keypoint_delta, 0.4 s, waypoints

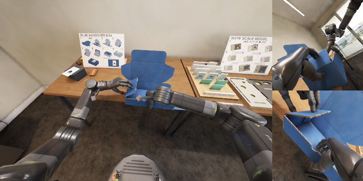R 85 509 348, 0 100 -3, -13 3 99, 54, tips 15 14 124, 21 86 125, 4 79 125, -12 74 122, -28 75 109. L -56 438 400, 81 59 3, -59 81 -1, 62, tips 15 -9 124, 24 -87 126, 6 -85 125, -10 -40 66, -22 -39 59. Base. Head 4 43. Camera 1327, 0 74 67, 100 0 0

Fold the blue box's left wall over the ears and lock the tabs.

R500512500501498505505502475t500501500i500491500m500501500r500500500l500500500 L533490504463515493464563489t500492500i500502500m500504500r500500498l500501499 B501500500
